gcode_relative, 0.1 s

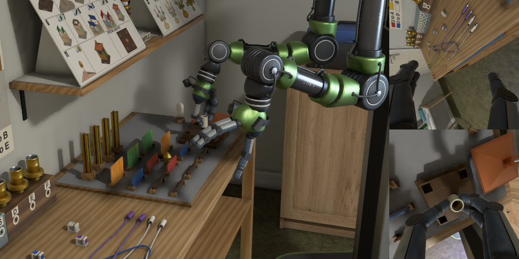R 470 -170 86, -2 -26 -97, -62 -76 21, 16, tips 0 -16 145, 12 17 146, -12 16 146. L 461 419 213, 65 29 -71, -65 -29 -71, 126, tips 0 75 145, 12 -74 147, -12 -74 147. Base. Camera 553 1686 790, -3 -93 -37, -100 3 0

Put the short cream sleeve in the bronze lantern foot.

T1 G91 G1 X0.0 Y0.0 Z-2.2 A0.0 B0.0 C0.0 S1.0
